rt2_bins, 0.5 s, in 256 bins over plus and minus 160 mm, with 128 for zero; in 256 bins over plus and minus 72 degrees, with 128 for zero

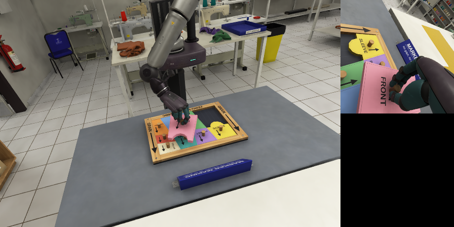R 507 -86 940, 8 3 -100, 77 64 8, 6, tips 15 36 124, 24 56 125, 7 58 125, -10 43 57, -22 42 52. Base. Camera 1116 -212 1431, -80 11 -59, 22 97 -12

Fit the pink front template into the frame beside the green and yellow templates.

0 71 219 120 128 128 163 255 128 128 128 128 128 128 128 128 128 128 128 128 128 128 128 128 128 128
